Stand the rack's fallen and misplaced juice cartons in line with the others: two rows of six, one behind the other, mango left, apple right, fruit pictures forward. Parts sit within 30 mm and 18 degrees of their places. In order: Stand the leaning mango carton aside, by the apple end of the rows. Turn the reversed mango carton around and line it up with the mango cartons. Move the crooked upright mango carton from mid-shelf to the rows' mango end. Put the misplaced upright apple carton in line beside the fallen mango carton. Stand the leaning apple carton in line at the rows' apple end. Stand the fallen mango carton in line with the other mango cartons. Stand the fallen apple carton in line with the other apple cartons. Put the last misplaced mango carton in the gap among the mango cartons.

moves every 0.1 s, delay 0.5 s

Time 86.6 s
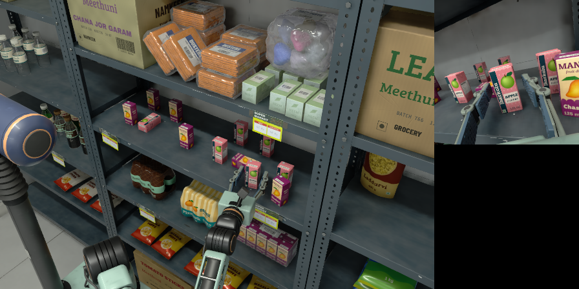C537 R526709493536501593593499464065e469749357

hold
hold
hold
hold
R499499500496500501500
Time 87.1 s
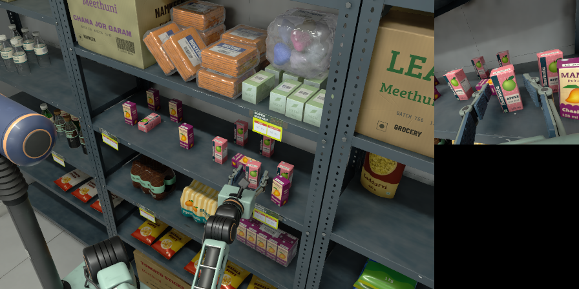C537 R525708493535514592593499464069e471739356

R499497500491501503503
R500495499488501505500
R500495499487501505500
R500495499486501505500
R500495500487501505500
R500496500490500504500
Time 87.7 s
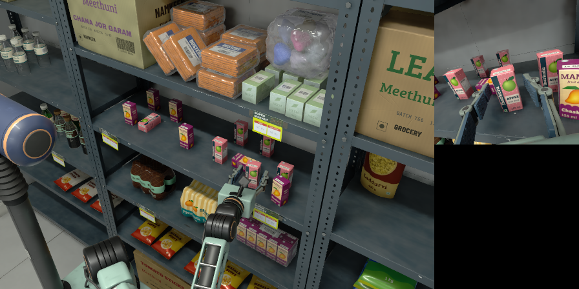C537 R525707493535518592593499464070e471738356

R500497500492500503485
R500498501494500502500
R500498501496500502500
hold
hold
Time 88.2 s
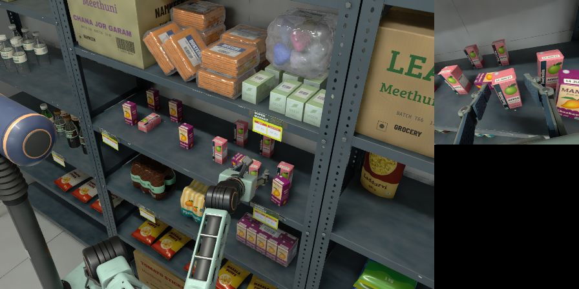C537 R525705492534543584593499463072e474716359

hold
R500500500500501500482
hold
hold
hold
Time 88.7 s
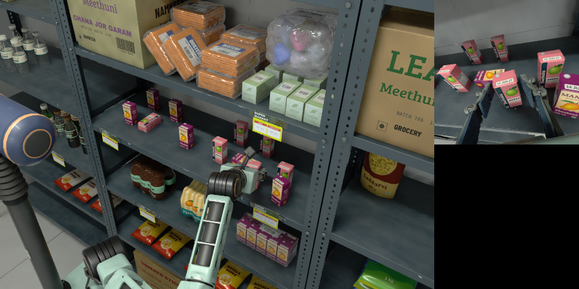C537 R525704493532550580593499463057e475709363

R500499499
R502496499501500499500
R503492498503500498500
R504489498504501498500
R503491498503501498500
R501495499
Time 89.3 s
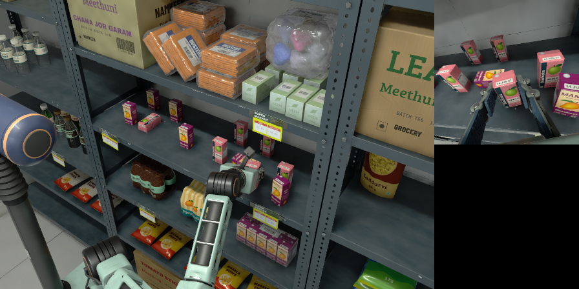C537 R525704493533550580593499462041e475708363

hold
hold
hold
R505490499504501498500e501506499
R509481500507502495500e501507499
